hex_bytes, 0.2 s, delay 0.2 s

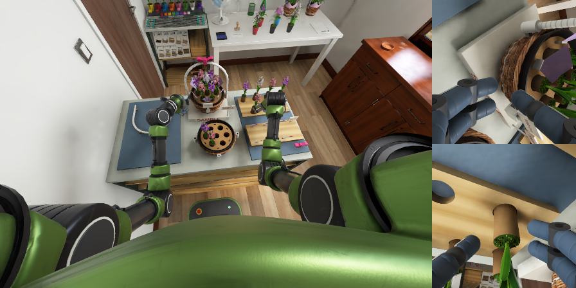R 269 710 614, -29 88 36, -78 0 -63, 46, tips 0 -32 146, 12 31 146, -12 31 147. L -163 611 539, 19 79 58, 43 -60 67, 13, tips 0 16 145, 12 -14 146, -12 -15 146. Base. Camera 804, 0 89 45, 100 0 0

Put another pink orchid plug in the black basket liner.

7F57FE844800800800A2F800800800800800800800800800800800800800800800E33800800800800800800800800800800800800
